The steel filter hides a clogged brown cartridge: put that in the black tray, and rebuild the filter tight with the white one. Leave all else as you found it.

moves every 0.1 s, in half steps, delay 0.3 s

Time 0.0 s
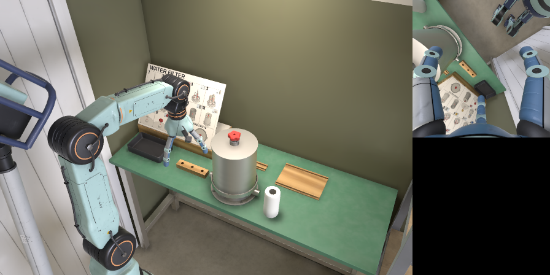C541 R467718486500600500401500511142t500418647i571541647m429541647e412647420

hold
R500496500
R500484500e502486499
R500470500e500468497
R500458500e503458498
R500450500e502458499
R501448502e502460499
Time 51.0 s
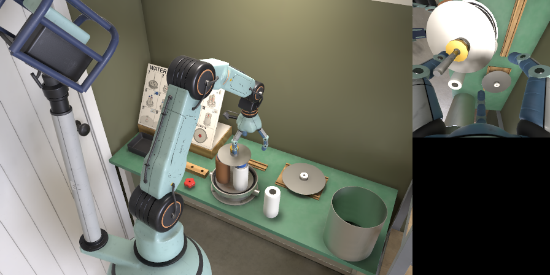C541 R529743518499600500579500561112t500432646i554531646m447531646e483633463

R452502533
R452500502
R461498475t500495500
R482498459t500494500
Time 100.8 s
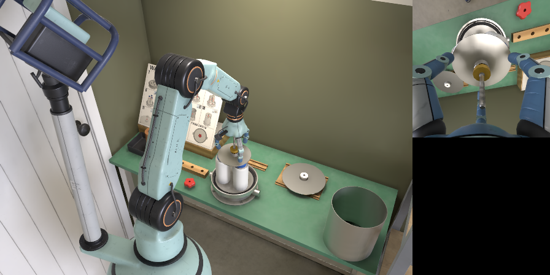C541 R514744513500600500472500596107t500438646i553531646m447531647e475627458

hold
Rt500510500i489494500m510494500
Rt500504500i489494500m510494500
Rt500503500i490494500m510494500
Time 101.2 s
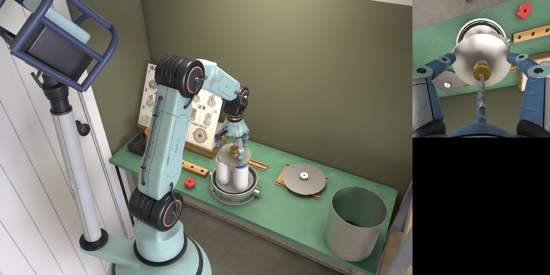C541 R515744513500600499472501596102t500441646i551530646m449530647e475628458

Rt500504500i490494500m510494500
Rt500511500i490494500m511494500
Rt500512500i490494500m511494500
Rt500512500i490494500m511494500
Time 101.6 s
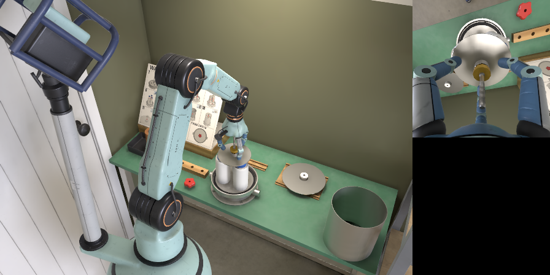C541 R515744513500600499472501596071t500452646i535521646m464521647e475628458

Rt500512500i490494500m511494500
Rt500511500i490494500m511494500
Rt500511500i491495500m505497500
Rt500512500i500500499m501499499
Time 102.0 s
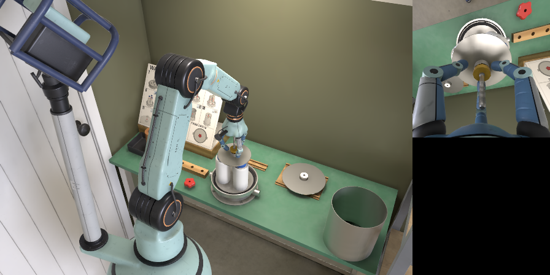C541 R515744513500600499472501596044t500466646i524514647m476514647e475628458

Rt500500499i496498498m505497498
Rt500502498i489494495m512494495
Rt500505496i484490492m517490492
R501500498500514500500t500507497i484491492
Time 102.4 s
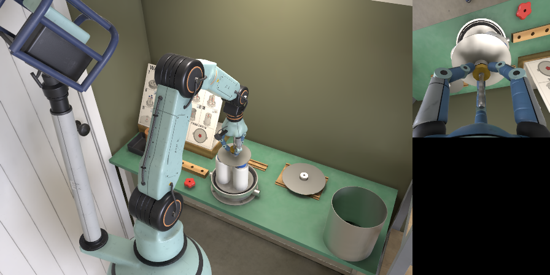C541 R514744513500600499472501596030t500479647i521512648m480511648e475628458

R500500497500540500500t500508496i482491491m518491491
R500498497500566500500t500510496i480492491m519490490
R500498497500584500500i479491490m520489489
R501498498500592500500
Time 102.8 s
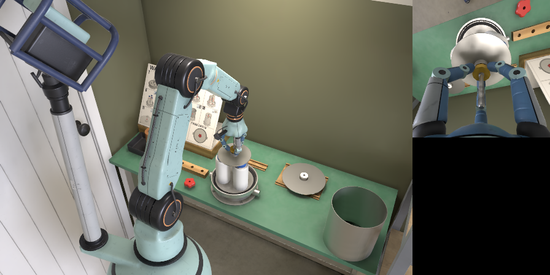C541 R514744513500600500480500598027t500478645i520510647m482510647e475628458

R501498498500594500500
R501498498500596500500i479492490
R500498497500596500500
R500498497500594500500
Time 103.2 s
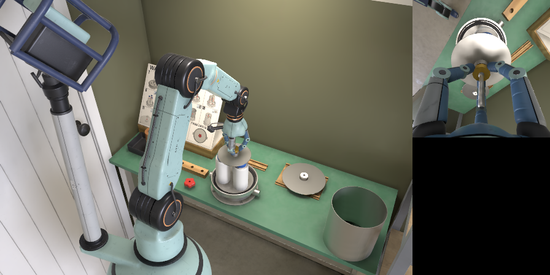C541 R515744513500600500541500591027t500478645i520509647m482510647e475628458

R501498498500594500500
R501498498500596500500
R501498498500596500500
R501498498500596500500
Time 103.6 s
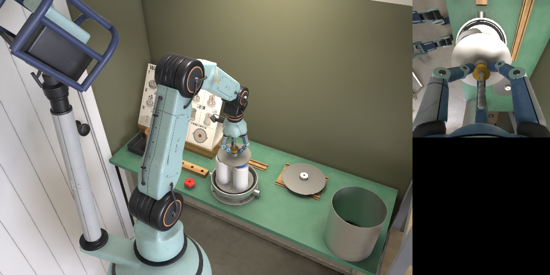C541 R514744513500600500590500543027t500478645i520509647m483510647e475627458

R501498498500596500500
R501498498500596500500i478494490m519489489
R500498500500594500500
R500498500500596500500
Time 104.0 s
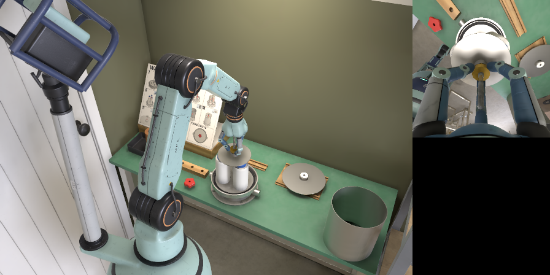C541 R515744513500600500596500473027t500478646i520509647m482510647e475627458

R501498498500594500500t500508496i481496492m516490491
R501498498500594500500t500507497i482498493m514490492
R500498500500594500500t500509496i480499492m515488491
R500498503500588500500t500512495i482495492m514485490
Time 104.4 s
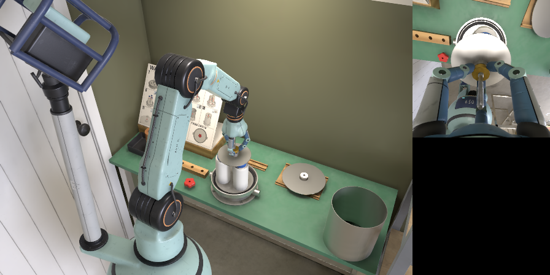C541 R514744513500600500563500422027t500478646i520508647m483510647e475628458

R502498501500578500500i482494492m514483490
R502498501500556500500m513481490
R502498501500526500500m513480490
hold
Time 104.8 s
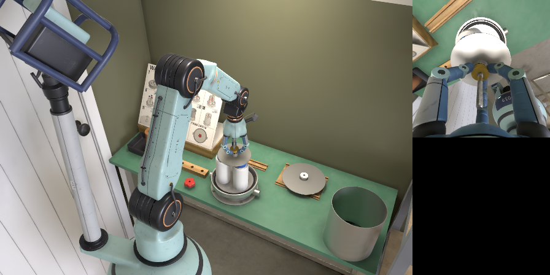C541 R514744513500600500493500400026t500476646i517510646m485514647e475627458

Ri482495491m512479490
hold
Rt500506498i491497497m508491496
R503496503t500501500i500500501m501500500
Rt500498500i502501500m498501500
R502496501t500496499i503502499m496501499
R500486500t500489500i511507499m487504499
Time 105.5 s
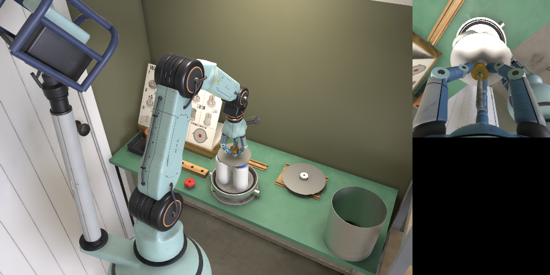C541 R514744513500600500476500403027t500476646i518509646m485514647e475627458

R500468500t500478501i521513500m475510498
R500448500t500469501i528517500m468514499
R500432500t500464500i532519500m467516499
R508432494t500464499i533519500m468517500
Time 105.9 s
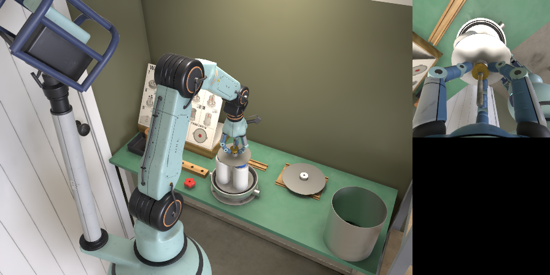C541 R515743513500600500475500403038t500470646i522512646m480517647e475627457

R523446485500496500500t500467492i533519492m468517493
R548466470500486500500t500466482i533519483m468518484
R575486450500472500500t500474482i526516482m474515482
R592500439500454500500i517510487
